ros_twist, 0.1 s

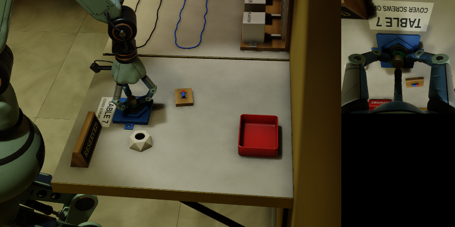R 316 -33 42, 0 1 -100, 75 66 0, 37, tips 0 -27 133, 23 13 133, -23 13 133. Base. Camera 216 -1273 1037, 13 75 -65, 98 -21 -6

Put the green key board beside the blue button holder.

twist: {linear: {x: 0.000, y: 0.000, z: 0.000}, angular: {x: 0.00, y: 0.00, z: 0.00}}
gripper: {position: 0.037}
thumb: {thumb_x: 0.000, thumb_y: 0.000, thumb_z: 0.000}
index: {index_x: 0.000, index_y: 0.000, index_z: 0.000}
middle: {middle_x: 0.000, middle_y: 0.000, middle_z: 0.000}
cmd_vel: {linear: {x: 0.000, y: 0.000}, angular: {z: 0.00}}
